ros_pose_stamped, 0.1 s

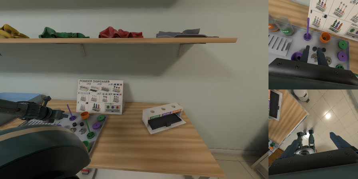R 404 -255 497, 0 0 -100, 0 -100 0, 110. L 215 695 127, 55 36 -75, 55 -83 0, 26. Base. Head 34 27. Camera 105 51 553, 74 50 -45, 56 -83 0
right_pose: {position: {x: 0.4040, y: -0.2554, z: 0.4967}, orientation: {x: -1.000, y: 0.000, z: 0.000, w: 0.000}}
right_gripper: {position: 0.1100}
left_pose: {position: {x: 0.2150, y: 0.6948, z: 0.1267}, orientation: {x: -0.897, y: -0.269, z: -0.335, w: 0.102}}
left_gripper: {position: 0.0261}
base: {forward: 0.0000, left: 0.0000, turn_left: 0.000}
head: {pan: 0.597, tilt: 0.466}

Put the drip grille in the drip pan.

right_pose: {position: {x: 0.4041, y: -0.2550, z: 0.4970}, orientation: {x: -1.000, y: 0.000, z: 0.000, w: 0.000}}
left_pose: {position: {x: 0.1857, y: 0.7389, z: 0.1176}, orientation: {x: -0.900, y: -0.260, z: -0.337, w: 0.098}}
base: {forward: -0.0002, left: 0.0001, turn_left: 0.000}
